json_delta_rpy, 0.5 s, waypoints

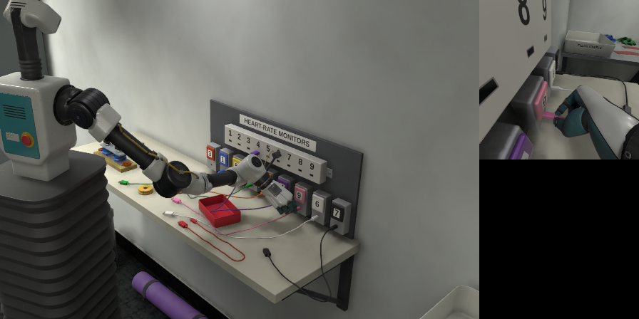R 379 -730 913, 43 -30 -85, -57 -82 0, 0, tips 13 41 123, 16 56 126, 7 45 63, -10 42 56, -22 42 51. Base. Camera -1200 -1150 1829, 85 34 -41, 37 -93 1

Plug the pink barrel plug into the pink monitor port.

{"arm": {"position": {"x": -3.7, "y": 1.6, "z": 1.4}, "rotation": {"roll": -0.3, "pitch": -0.8, "yaw": 5.6}, "thumb": {"thumb_x": 6.1, "thumb_y": 27.7, "thumb_z": -13.7}, "index": {"index_x": 7.1, "index_y": -33.8, "index_z": -18.3}, "middle": {"middle_x": 0.0, "middle_y": 0.0, "middle_z": 0.3}, "ring": {"ring_x": -0.1, "ring_y": 0.2, "ring_z": -0.3}, "little": {"little_x": 0.6, "little_y": -0.8, "little_z": 0.2}}, "base": {"forward": 0.5, "left": -0.2, "turn_left": 0.1}}
